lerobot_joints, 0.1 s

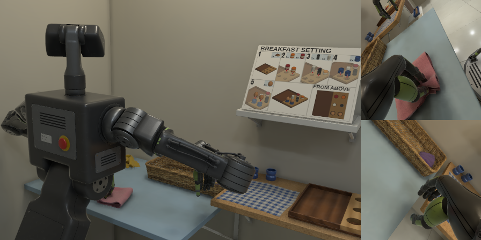R joints 39 66 -59 125 39 -58 46, 421 -234 123, 0 1 -100, 96 28 0, 46, tips 15 17 124, 21 77 126, 4 77 125, -12 77 122, -27 79 109. L joints 33 68 -73 116 87 -30 -47, 308 181 29, 3 -11 -99, -24 97 -11, 4, tips 15 -33 125, 21 -53 126, 1 -51 126, -13 -48 121, -28 -49 109. Torso joints 473. Base. Camera -708 -872 707, 81 53 -23, 55 -83 2
{"right_j1.pos": 38.7, "right_j2.pos": 66.4, "right_j3.pos": -59.3, "right_j4.pos": 124.9, "right_j5.pos": 39.0, "right_j6.pos": -58.0, "right_j7.pos": 46.2, "right_grip.pos": 47, "right_thumb_x.pos": 15.1, "right_thumb_y.pos": 16.6, "right_thumb_z.pos": 124.4, "right_index_x.pos": 20.7, "right_index_y.pos": 77.2, "right_index_z.pos": 125.6, "right_middle_x.pos": 3.7, "right_middle_y.pos": 77.1, "right_middle_z.pos": 125.0, "right_ring_x.pos": -12.1, "right_ring_y.pos": 77.0, "right_ring_z.pos": 121.9, "right_little_x.pos": -27.2, "right_little_y.pos": 79.3, "right_little_z.pos": 109.5, "left_j1.pos": 32.6, "left_j2.pos": 68.0, "left_j3.pos": -73.4, "left_j4.pos": 116.0, "left_j5.pos": 86.8, "left_j6.pos": -30.0, "left_j7.pos": -47.2, "left_grip.pos": 4, "left_thumb_x.pos": 15.1, "left_thumb_y.pos": -33.3, "left_thumb_z.pos": 125.0, "left_index_x.pos": 21.5, "left_index_y.pos": -53.0, "left_index_z.pos": 126.2, "left_middle_x.pos": 1.1, "left_middle_y.pos": -51.3, "left_middle_z.pos": 125.9, "left_ring_x.pos": -13.1, "left_ring_y.pos": -47.5, "left_ring_z.pos": 121.4, "left_little_x.pos": -27.8, "left_little_y.pos": -48.6, "left_little_z.pos": 109.1, "t1.pos": 472.6, "forward.pos": 0.0, "left.pos": 0.0, "turn_left.pos": 0.0}

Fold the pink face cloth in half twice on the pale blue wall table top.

{"right_j1.pos": 38.7, "right_j2.pos": 66.4, "right_j3.pos": -59.3, "right_j4.pos": 124.9, "right_j5.pos": 39.0, "right_j6.pos": -58.0, "right_j7.pos": 46.2, "right_grip.pos": 48, "right_thumb_x.pos": 15.0, "right_thumb_y.pos": 16.7, "right_thumb_z.pos": 124.4, "right_index_x.pos": 20.6, "right_index_y.pos": 77.4, "right_index_z.pos": 124.7, "right_middle_x.pos": 3.7, "right_middle_y.pos": 77.0, "right_middle_z.pos": 125.0, "right_ring_x.pos": -12.0, "right_ring_y.pos": 76.7, "right_ring_z.pos": 121.7, "right_little_x.pos": -27.1, "right_little_y.pos": 79.4, "right_little_z.pos": 109.4, "left_j1.pos": 33.3, "left_j2.pos": 68.2, "left_j3.pos": -73.1, "left_j4.pos": 117.0, "left_j5.pos": 86.0, "left_j6.pos": -30.8, "left_j7.pos": -45.4, "left_grip.pos": 0, "left_thumb_x.pos": 20.0, "left_thumb_y.pos": -71.4, "left_thumb_z.pos": 106.6, "left_index_x.pos": 18.5, "left_index_y.pos": -30.1, "left_index_z.pos": 116.1, "left_middle_x.pos": 4.4, "left_middle_y.pos": -39.6, "left_middle_z.pos": 120.1, "left_ring_x.pos": -12.9, "left_ring_y.pos": -47.3, "left_ring_z.pos": 121.5, "left_little_x.pos": -27.8, "left_little_y.pos": -49.4, "left_little_z.pos": 109.1, "t1.pos": 472.6, "forward.pos": 0.0, "left.pos": 0.0, "turn_left.pos": 0.0}
